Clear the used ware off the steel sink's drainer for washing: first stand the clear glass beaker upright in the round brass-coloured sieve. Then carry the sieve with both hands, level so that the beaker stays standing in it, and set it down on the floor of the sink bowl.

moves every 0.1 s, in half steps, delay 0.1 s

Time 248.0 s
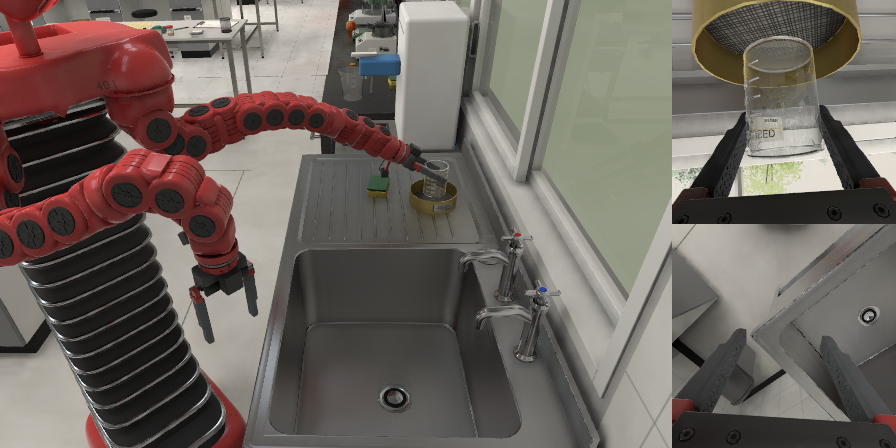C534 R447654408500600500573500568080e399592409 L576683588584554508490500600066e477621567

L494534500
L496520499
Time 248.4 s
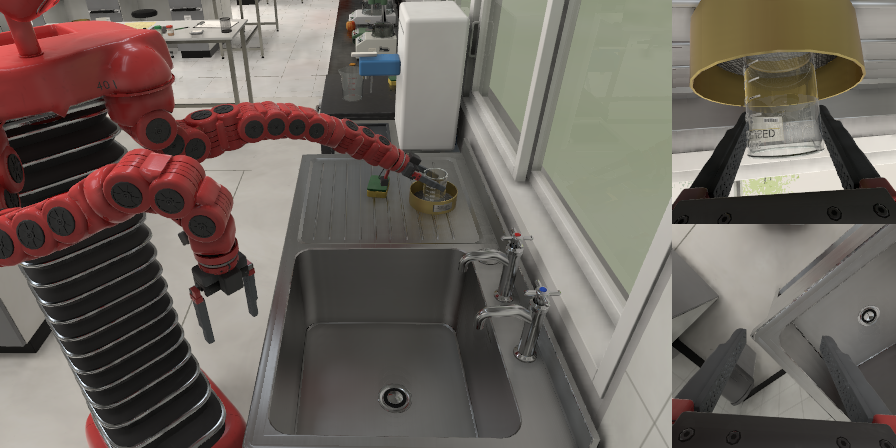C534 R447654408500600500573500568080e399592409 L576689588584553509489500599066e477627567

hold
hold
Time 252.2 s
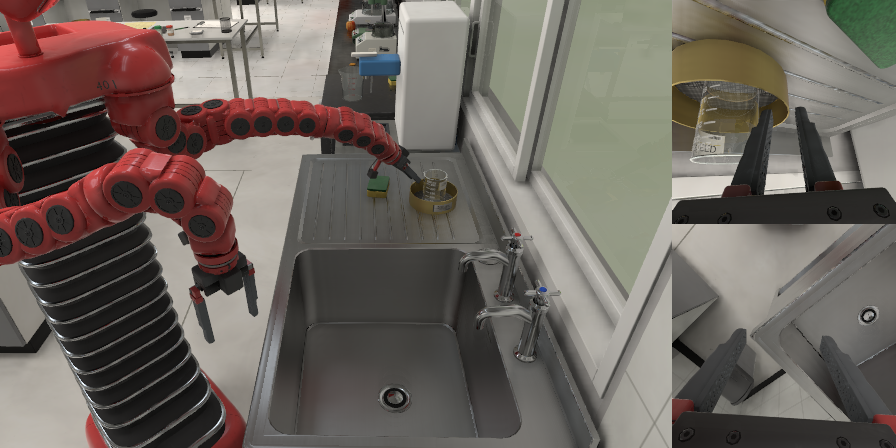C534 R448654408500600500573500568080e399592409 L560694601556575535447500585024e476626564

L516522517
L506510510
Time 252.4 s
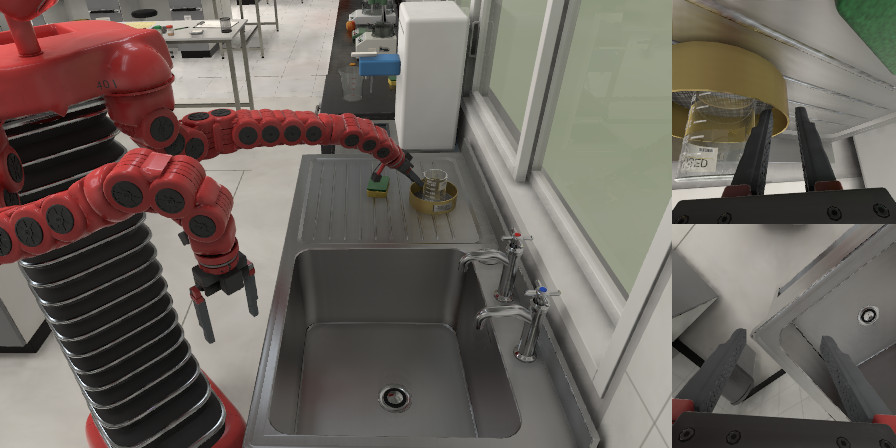C534 R448654408500600500573500568080e399592409 L562696603556575535447500585024e478630563

hold
L498496500
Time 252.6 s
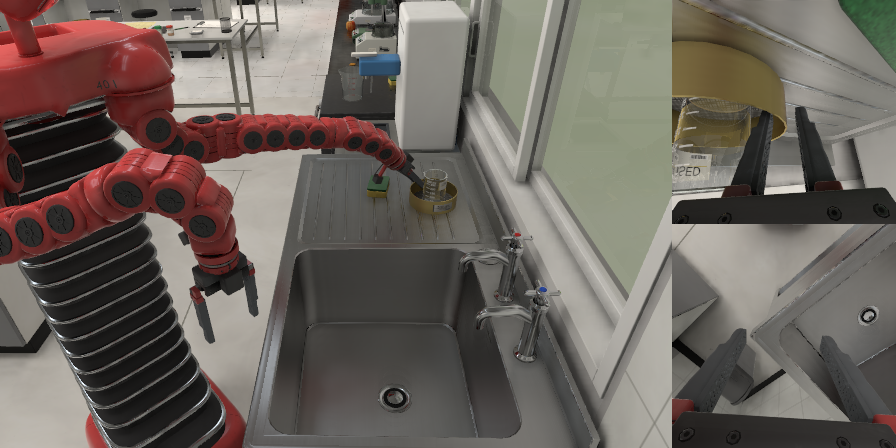C534 R448654408500600500573500568080e399592409 L562698604556575536447500585024e478631563

hold
hold
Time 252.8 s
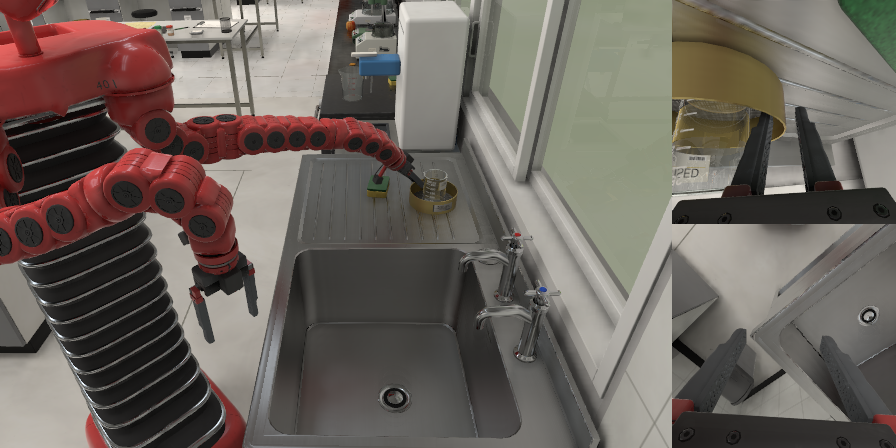C534 R447654408500600500573500568080e398592409 L562698604556574536447500585024e478631563

L498494500500500500476
hold
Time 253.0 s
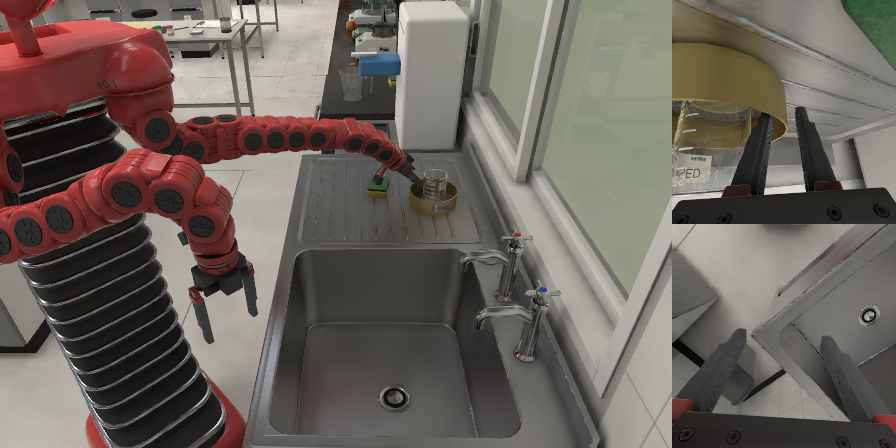C534 R447654408500600500574500568080e398592409 L562698603557574536447500585024e478631563

hold
hold
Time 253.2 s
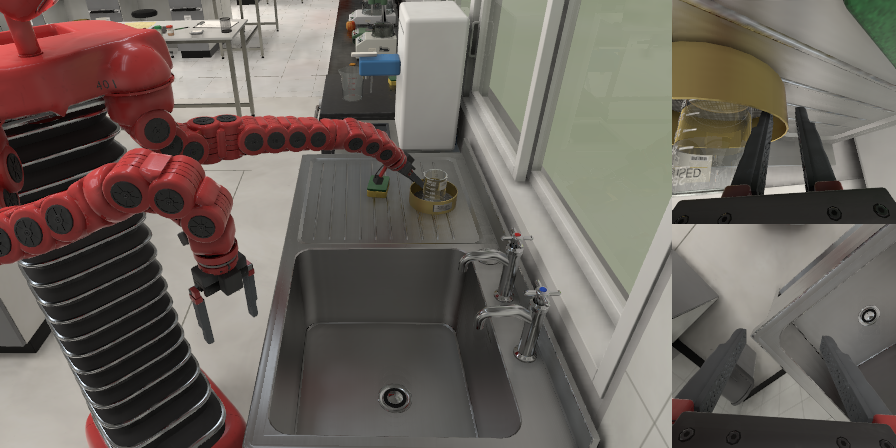C534 R447654408500600500573500568080e399592409 L563697603556575536447499585015e479631562

hold
hold
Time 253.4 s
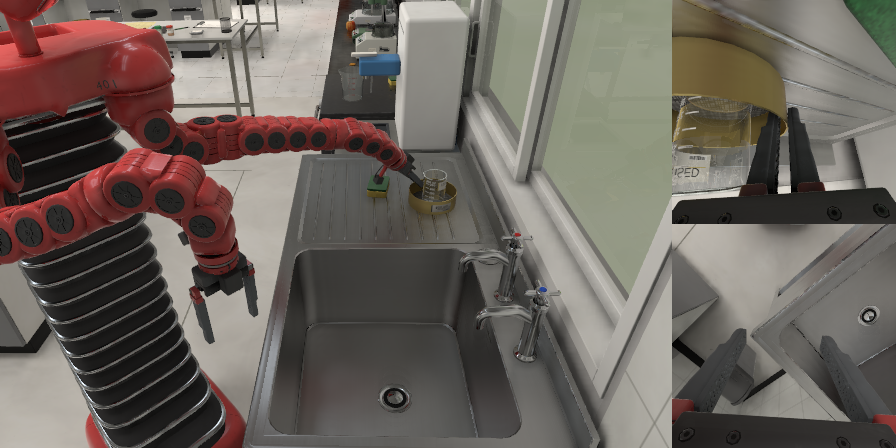C534 R447654408500600500573500568080e399592409 L563697603556575536447499585007e479631562

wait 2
R509504521500502498486 L495496497500504498500
R523510545503504497461 L494496492500510498500
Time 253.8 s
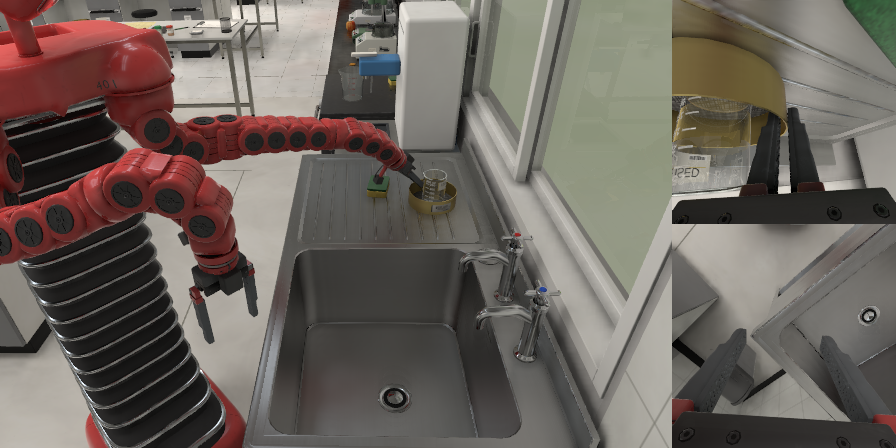C534 R447654408500600500574500568080e399592409 L563697603556574536447499585007e479631563

R540520576505506495500 L493498486500520500500
R550526595506508493460e542528552 L490500481498530500500
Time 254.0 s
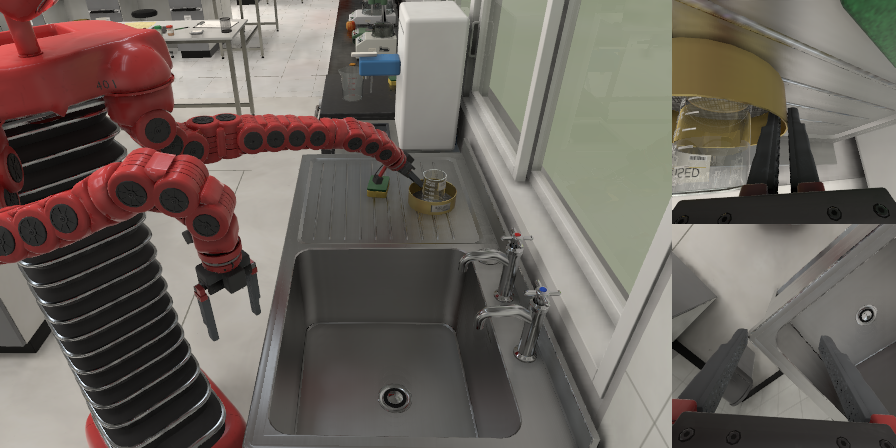C534 R450656413501600501575499567063e401592412 L563697603558574534450499587007e478629564

R555530609506510491468 L488500476500538500500
R557530616506510491500 L484500473500542500500
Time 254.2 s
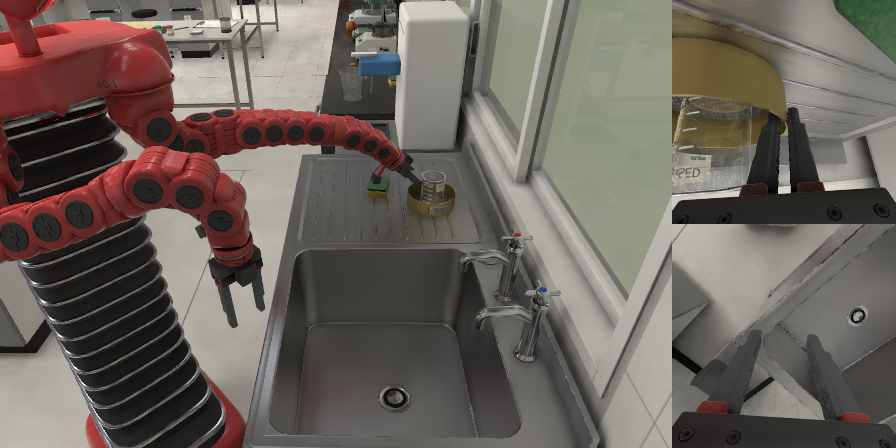C534 R457659424503600503577495564027e405595418 L562697600561574526461499592007e475627567

R552530619508510492500 L483500469500546500500
R550528620508510492500 L480500466498548500500
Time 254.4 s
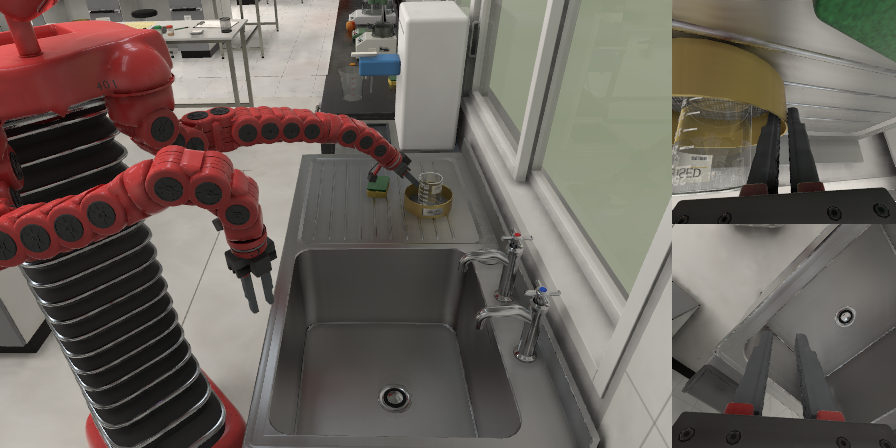C534 R461662434505600505579493562023e409597424 L561697598564575518474499597007e471630570

R547528622509510490500e534536569 L476500463498550500500
R543526621509510490500e531536572 L473500462499548498500
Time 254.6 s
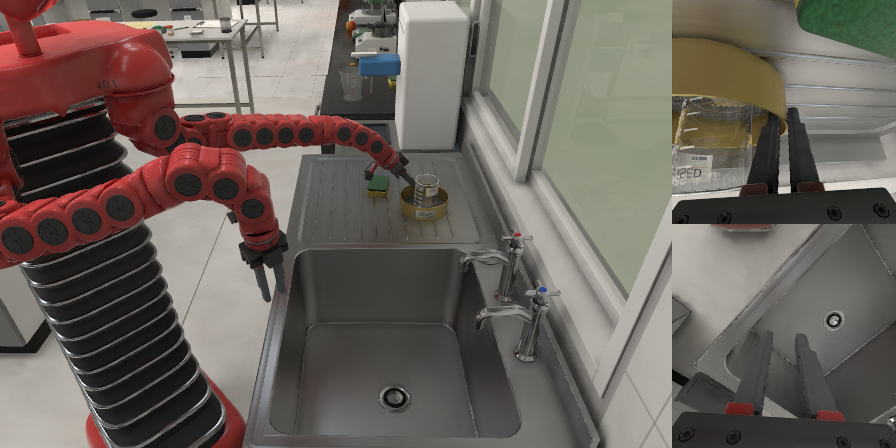C534 R466665445507599508580490559023e412599430 L559697595566575508489499599007e467636572

R538528625508510492500 L469500461500548498500
R534528626510510492500 L467500460500548498500
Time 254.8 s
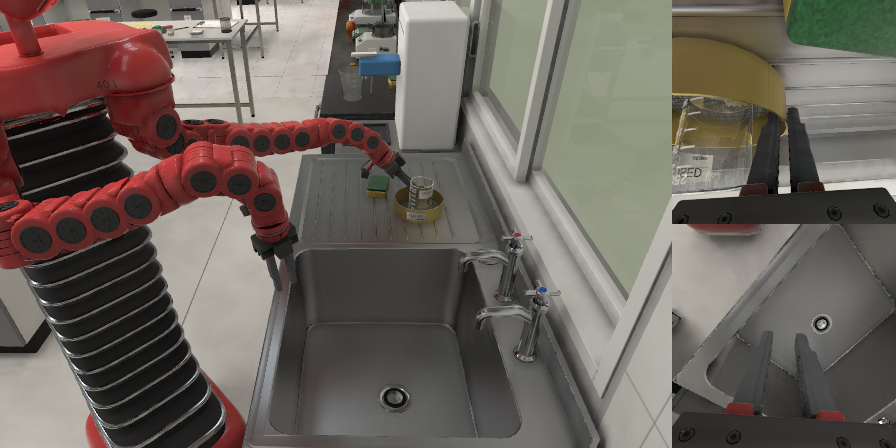C534 R470668456509599510582487556023e415602437 L556697591566575498504499600007e465639574

R529526629510510492500 L460500461500548498500
R525526628510512492500 L457500460498548500500
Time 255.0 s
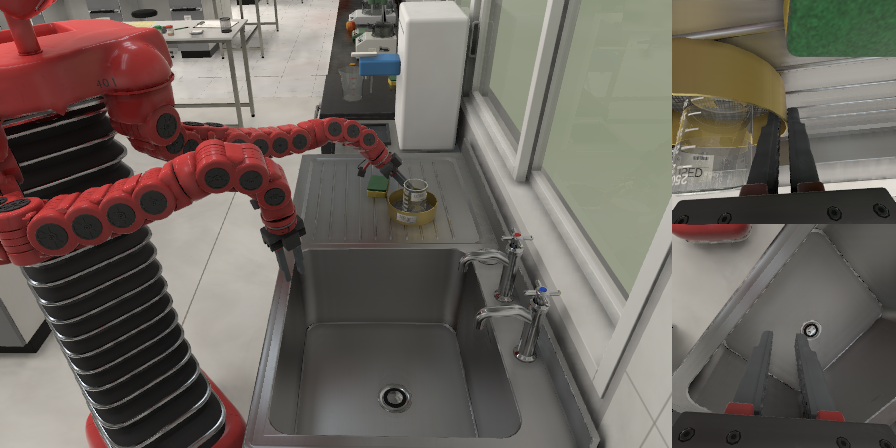C534 R472670465511599512583484554023e418603444 L554697589566575491515499599007e463641576

R520524629510512492500 L451500458498548500500
R516524630510510492500 L447500457498548500500
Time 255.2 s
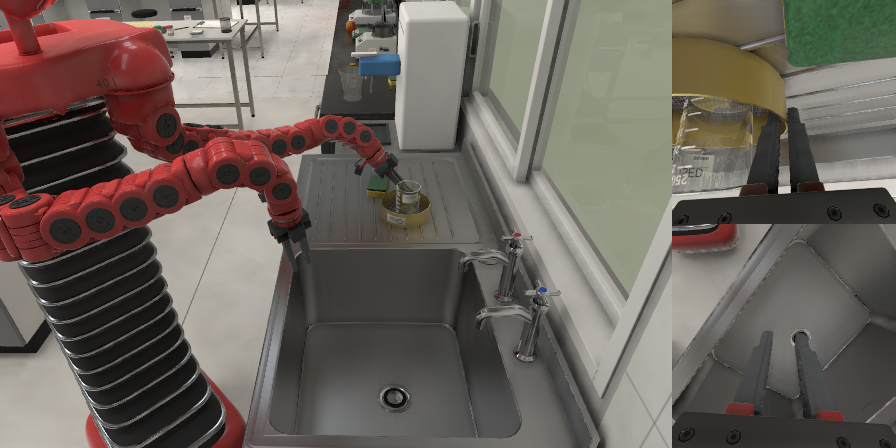C534 R475673476513598515584482550023e419604451 L550697586564575481529499596007e461642578

R512524631510510494500 L441500458498548500500
R507524632510510494500 L437500455500548500500
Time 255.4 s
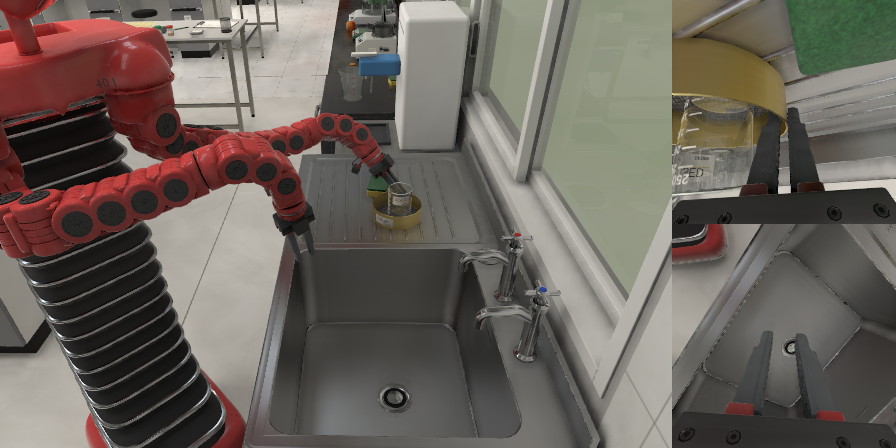C534 R477676490515597518586479547023e421605458 L544697581559575470546499589007e459643579

R502524630510510494500 L433500456498548500500
R497524631510510494500 L427500456498548500500
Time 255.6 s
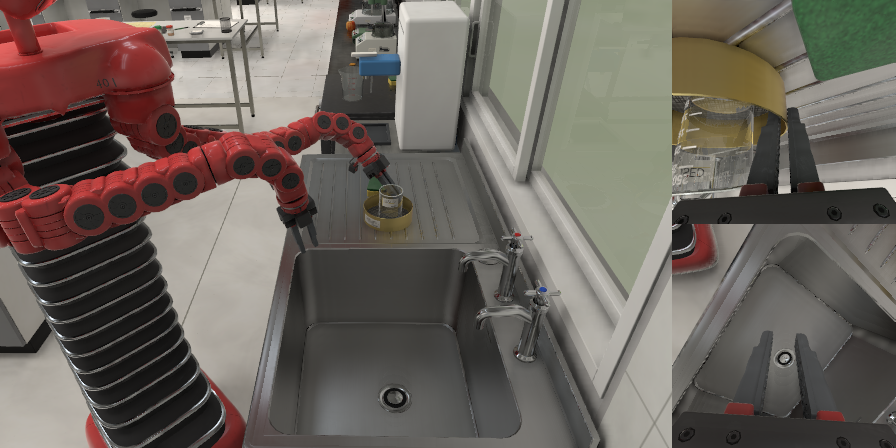C534 R477678499516597519587477544023e421607466 L540697579556575464555499584007e457645580

R493522630510510494500 L421500455498550500500
R491522632510510494500e496534588 L415500453498550500500
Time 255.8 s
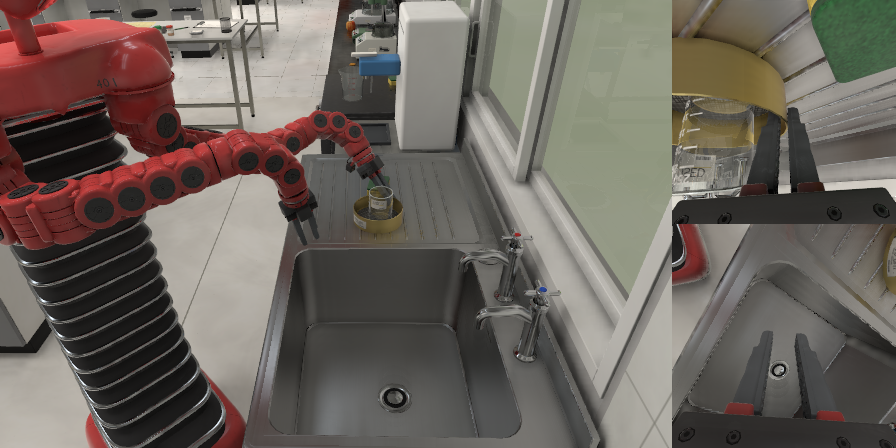C534 R477680511517596521588475541023e422608474 L534697575550575456566499575007e455646581

R483522630512510495500 L409502454498550500500e477514509
R479524629511512497500 L406502455498548501500e475500510
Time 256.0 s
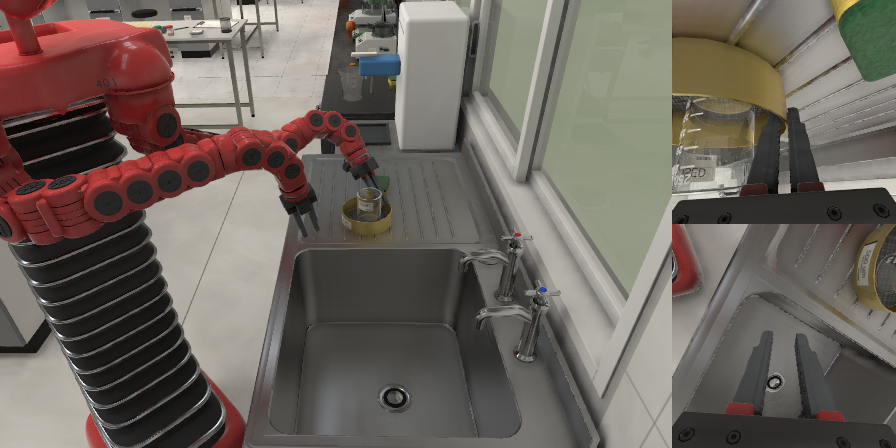C534 R476683525519595524589473536023e421611481 L525697570541575448579499561007e453648581

R476522626511510497500 L409502460498544501500e473492508
R475522622511510497500 L416502466498538501500e473488508
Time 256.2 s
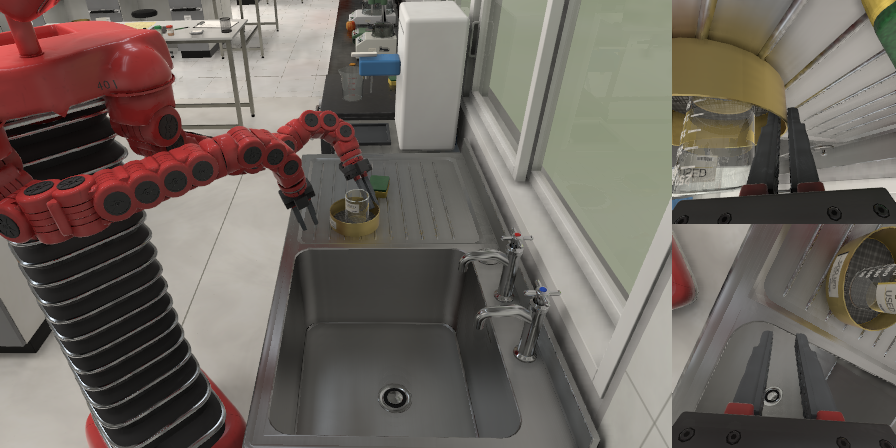C534 R475685534520594526590472533023e420613489 L519697568536575444585499553007e451648581

R477518599509508498500 L431502472498530501500e480488507
R483512574507506498500 L448502478498522501500e483488508
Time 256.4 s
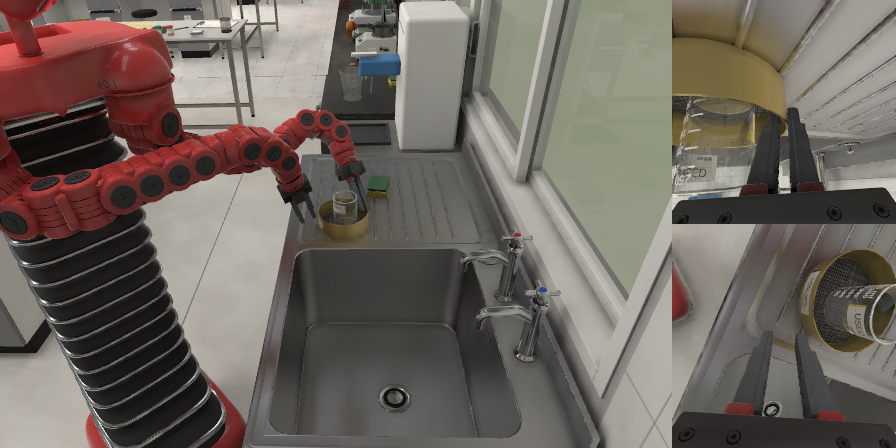C534 R472687544521594528591471530023e419614496 L512697565529575440590499543007e449648581

R489506543 L468502488498514501500e491490510
hold
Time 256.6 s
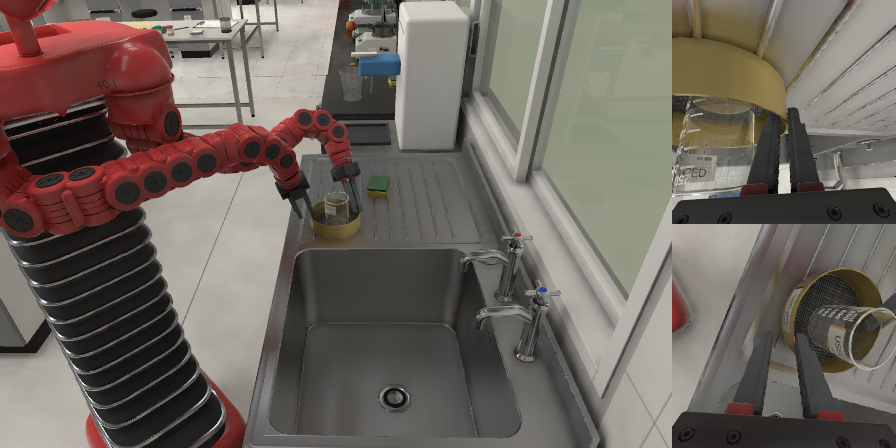C534 R471688551522593530591470528023e418615500 L508697563526575439593499538007e448647581

R497498503500502498500 L490502498
R498496500
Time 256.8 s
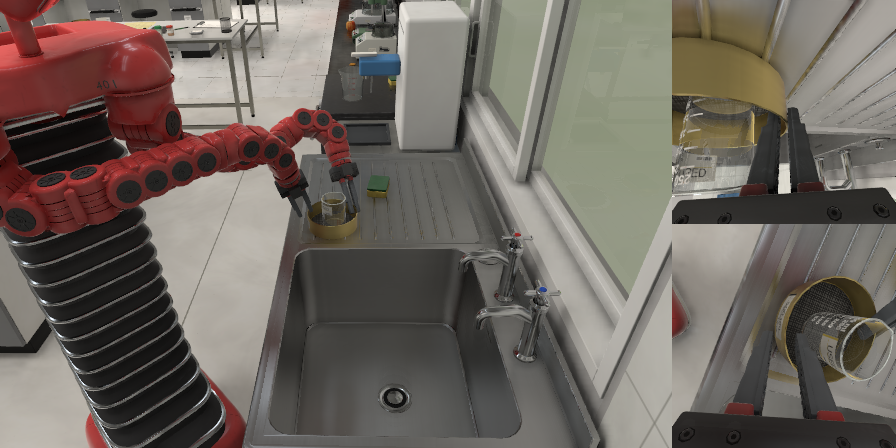C534 R471689552522593530591469528023e417615500 L508697563524575438593499536007e448647581

hold
hold
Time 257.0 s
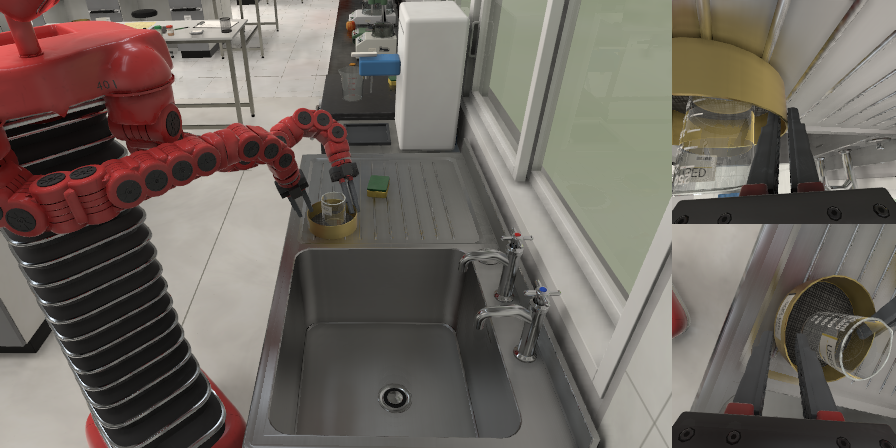C534 R471689552523593530591469527023e417615500 L507697563524575438593499536007e448647582

hold
hold
R496496499
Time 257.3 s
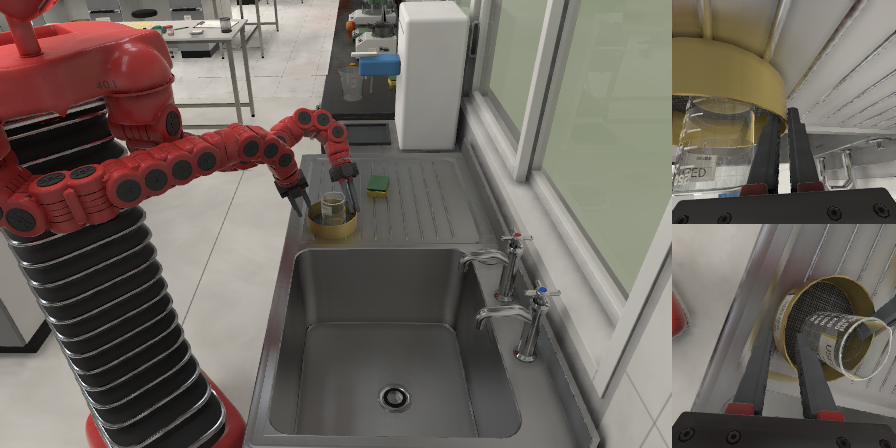C534 R471689552523593530591469527023e417615500 L507697563524575438593499536007e448647582

R494494499
hold
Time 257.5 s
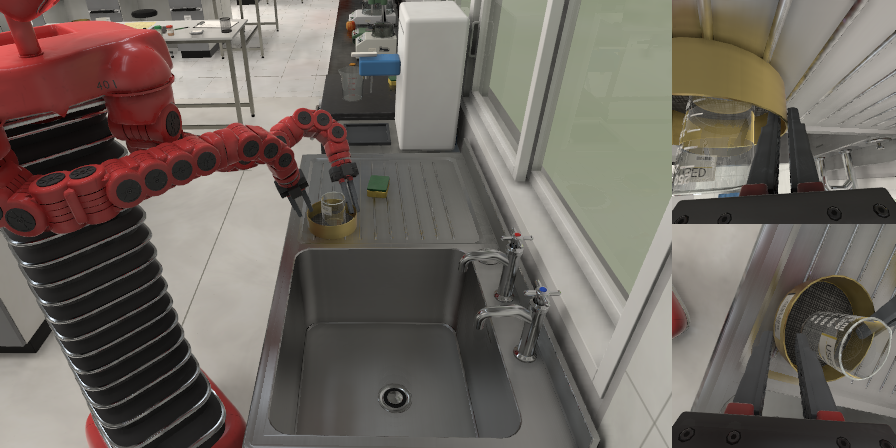C534 R471688552523593530591469527023e417615500 L507697563524575438593499536007e448647582

hold
hold
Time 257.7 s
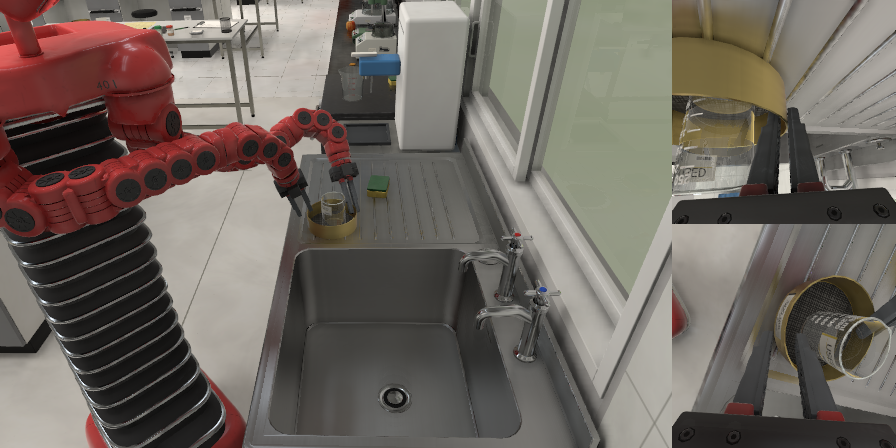C534 R471688552523593530591469527023e417614500 L507697563524575438593499536007e448647582

R502502500499494498500
R504510501495490497500
R508524502495488495500
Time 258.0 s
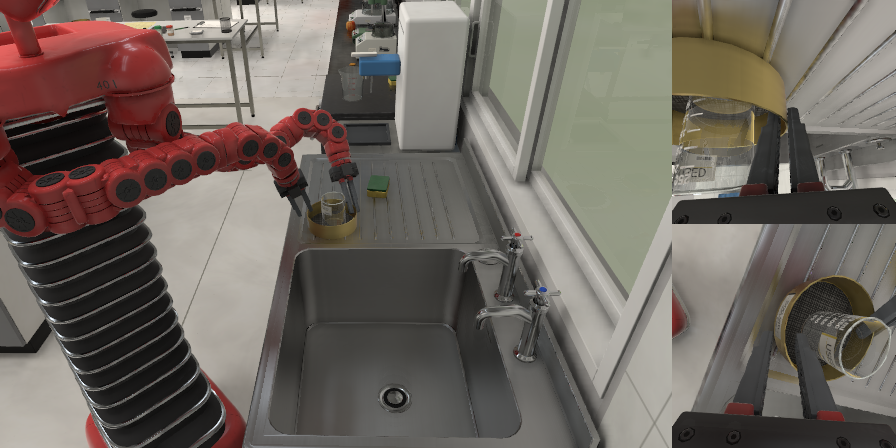C534 R471688552523593530591469529023e418615500 L507697563524575438593499536007e448647582

R509534506495490495500
R509536506497494497500
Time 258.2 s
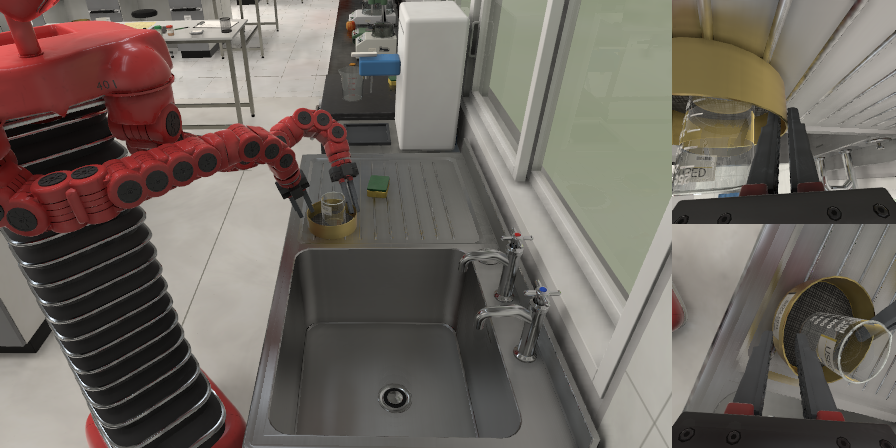C534 R472691552523593529589468532023e418618502 L507697563524575438593499536007e448647582

R504530507
R501516504
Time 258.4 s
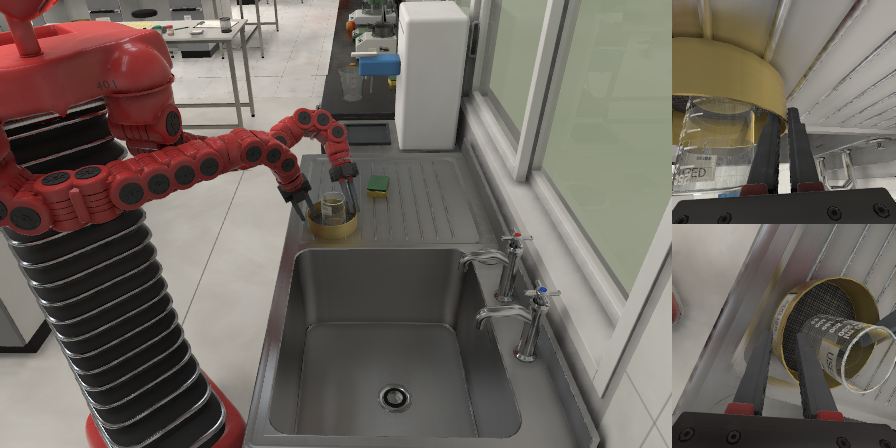C534 R473694553523593529588468535023e418621504 L507697563524575438593499536007e448647582

R500504502
hold
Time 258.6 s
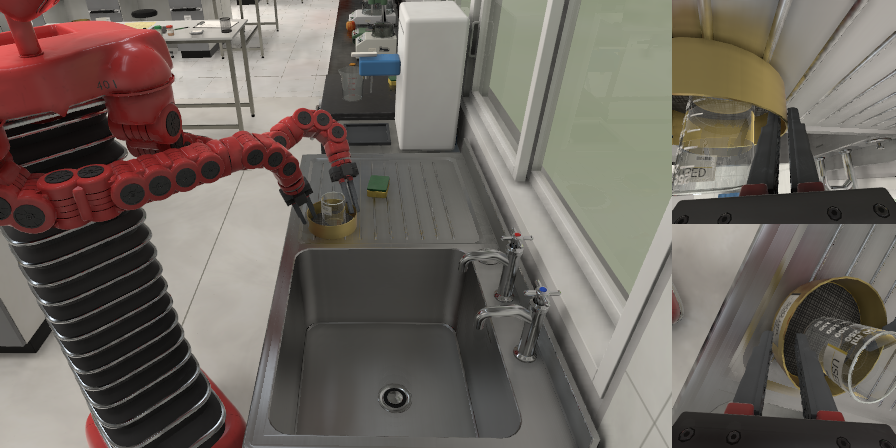C534 R473696553523593528588468535023e418622505 L507697563524575438593499536007e448647582

hold
hold
